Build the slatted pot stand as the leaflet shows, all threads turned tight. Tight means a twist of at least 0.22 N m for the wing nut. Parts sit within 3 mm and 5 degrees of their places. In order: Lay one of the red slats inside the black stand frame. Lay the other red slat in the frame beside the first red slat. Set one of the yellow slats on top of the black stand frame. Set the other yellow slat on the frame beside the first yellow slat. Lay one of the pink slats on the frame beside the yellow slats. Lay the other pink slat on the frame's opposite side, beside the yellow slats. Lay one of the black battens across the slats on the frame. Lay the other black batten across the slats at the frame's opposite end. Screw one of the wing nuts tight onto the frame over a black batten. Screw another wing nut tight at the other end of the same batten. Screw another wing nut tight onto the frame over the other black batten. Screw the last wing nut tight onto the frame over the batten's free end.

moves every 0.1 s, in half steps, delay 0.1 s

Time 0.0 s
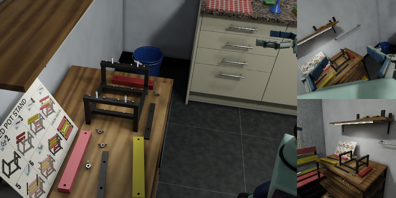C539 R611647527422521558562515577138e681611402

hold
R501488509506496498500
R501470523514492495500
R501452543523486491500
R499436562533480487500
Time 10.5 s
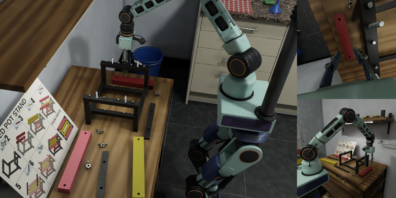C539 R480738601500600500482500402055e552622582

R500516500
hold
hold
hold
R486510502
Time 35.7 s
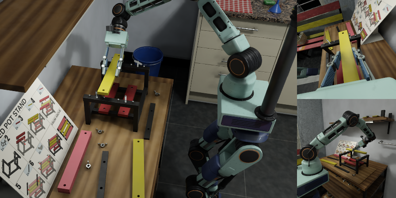C539 R465709550488563423401501516044e551627587

R500510500
R498510500
R498512500498500502500
R500510500
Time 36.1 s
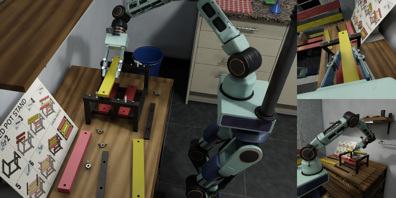C539 R464712549488562423401501516044e550628588

R500510502
R500510500
R500512500
R500512500
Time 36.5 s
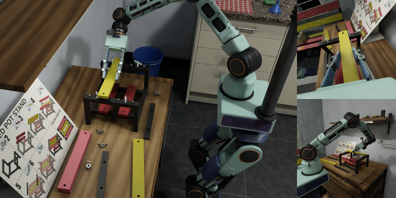C539 R464714550487562423401500516044e550630588

R500510500
R500510500
R500512500
R500508500
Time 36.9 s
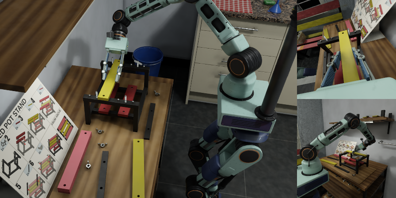C539 R464717550487562423401500516044e549631589

hold
hold
R500500500
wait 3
R500500500500500500515
hold
hold
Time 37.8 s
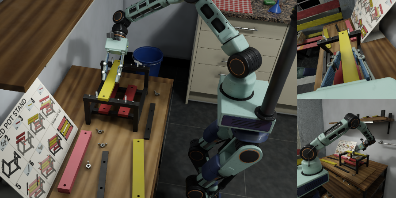C539 R465717550487562423401500516047e549631589

hold
R500498500
R501478496
R506456485
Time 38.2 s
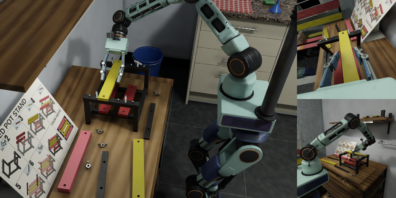C539 R465716549487562423401500516059e550630588

R517444459502498500500
R527448432502496498508
R534464409502496498500
R539486402502494500500
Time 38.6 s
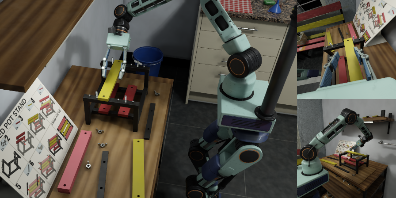C539 R469705538489563423401500515061e555619581

R541504400504494499500
R541514398504494499500
R539522400502494500500
R537528402502492500500e495492476
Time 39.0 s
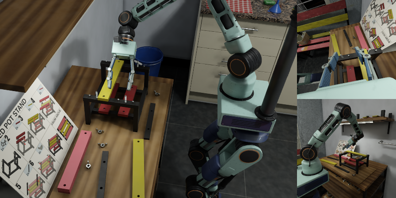C539 R479707513492565425401500510067e557612572

R538534404504492499500e489496477
R538538404504494499500e483500476
R536540404504494499500
R534544409504494499500
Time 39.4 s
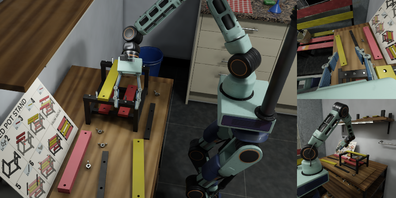C539 R486714494496567426400501505067e553612567

R534550409504494499500
R532554409502494500500
R529560415502494500500
R528564420504496499500
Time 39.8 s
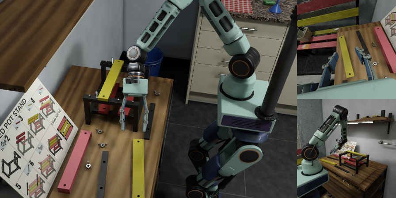C539 R494727472501569428400501500067e544618561

R523564430502496500500
R517562445502498502500
R508548467
R504532481500500500500
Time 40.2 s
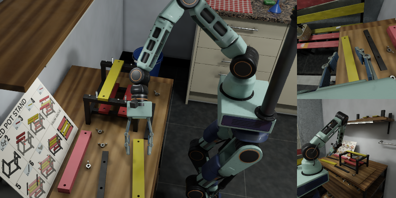C539 R498740460502570429400501498067e534626556

R501516494
hold
hold
hold
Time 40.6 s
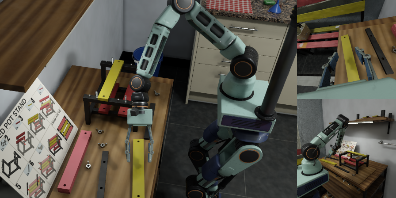C539 R499743459502570429400501498067e533628556

R498522500
R498544500500500502500
R498552500
R500546500
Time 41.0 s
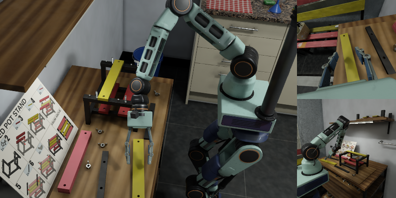C539 R498750459502570429400500498067e529635557

R500536500
R500526500
R500514502
hold
